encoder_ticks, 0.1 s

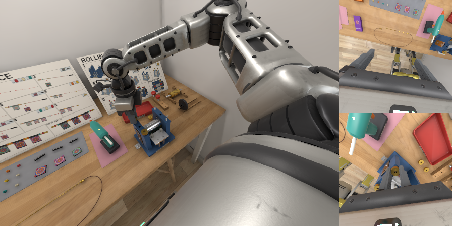R joints 109 36 -114 108 -79 73 12, 416 -133 132, 0 0 -100, 82 -57 0, 21. L joints 136 51 -102 111 -54 103 -119, 342 207 352, 0 0 -100, 0 -100 0, 110. Torso joints 390. Base. Head -40 46. Camera 102 -52 464, 53 -45 -72, -64 -77 0
3291,2457,748,3279,1152,2883,2188,21,3598,2632,888,3313,1429,3214,693,110,390,0,0,2048,1592,2572

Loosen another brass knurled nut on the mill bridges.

3277,2460,762,3278,1143,2891,1871,0,3597,2633,887,3316,1428,3212,694,110,392,0,0,2048,1593,2572
